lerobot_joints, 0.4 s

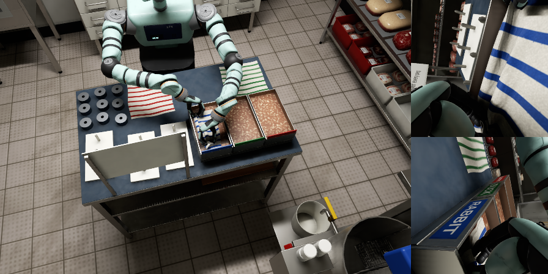R joints 102 28 -69 74 102 -56 -25, 615 120 924, 47 7 -88, -13 99 1, 12, tips 12 28 105, 18 52 106, 3 53 105. L joints 86 38 -36 50 103 -75 -53, 762 158 922, 51 7 -86, -13 99 0, 21, tips 13 -19 105, 17 -51 105, 4 -53 105. Torso joints 147. Base. Camera 1399 67 2075, -50 6 -87, 12 99 0
{"right_j1.pos": 102.2, "right_j2.pos": 27.9, "right_j3.pos": -69.3, "right_j4.pos": 73.7, "right_j5.pos": 102.1, "right_j6.pos": -55.8, "right_j7.pos": -25.0, "right_grip.pos": 15, "right_thumb_x.pos": 12.4, "right_thumb_y.pos": 27.6, "right_thumb_z.pos": 104.6, "right_index_x.pos": 17.8, "right_index_y.pos": 51.6, "right_index_z.pos": 105.6, "right_middle_x.pos": 3.5, "right_middle_y.pos": 52.6, "right_middle_z.pos": 105.3, "left_j1.pos": 86.4, "left_j2.pos": 38.1, "left_j3.pos": -35.8, "left_j4.pos": 50.0, "left_j5.pos": 102.7, "left_j6.pos": -75.2, "left_j7.pos": -52.7, "left_grip.pos": 26, "left_thumb_x.pos": 13.2, "left_thumb_y.pos": -18.6, "left_thumb_z.pos": 105.1, "left_index_x.pos": 17.4, "left_index_y.pos": -51.3, "left_index_z.pos": 104.6, "left_middle_x.pos": 4.0, "left_middle_y.pos": -52.6, "left_middle_z.pos": 105.1, "t1.pos": 147.3, "forward.pos": 0.0, "left.pos": 0.0, "turn_left.pos": 0.0}

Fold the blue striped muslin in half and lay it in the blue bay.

{"right_j1.pos": 102.1, "right_j2.pos": 28.2, "right_j3.pos": -69.2, "right_j4.pos": 74.2, "right_j5.pos": 101.8, "right_j6.pos": -55.4, "right_j7.pos": -24.9, "right_grip.pos": 29, "right_thumb_x.pos": 12.5, "right_thumb_y.pos": 20.0, "right_thumb_z.pos": 104.3, "right_index_x.pos": 17.8, "right_index_y.pos": 55.3, "right_index_z.pos": 105.5, "right_middle_x.pos": 3.5, "right_middle_y.pos": 55.9, "right_middle_z.pos": 105.3, "left_j1.pos": 87.0, "left_j2.pos": 37.5, "left_j3.pos": -35.9, "left_j4.pos": 49.0, "left_j5.pos": 102.5, "left_j6.pos": -75.2, "left_j7.pos": -53.0, "left_grip.pos": 36, "left_thumb_x.pos": 12.8, "left_thumb_y.pos": -20.2, "left_thumb_z.pos": 104.8, "left_index_x.pos": 17.4, "left_index_y.pos": -64.1, "left_index_z.pos": 105.4, "left_middle_x.pos": 3.1, "left_middle_y.pos": -57.7, "left_middle_z.pos": 105.3, "t1.pos": 147.1, "forward.pos": 0.0, "left.pos": 0.0, "turn_left.pos": 0.0}
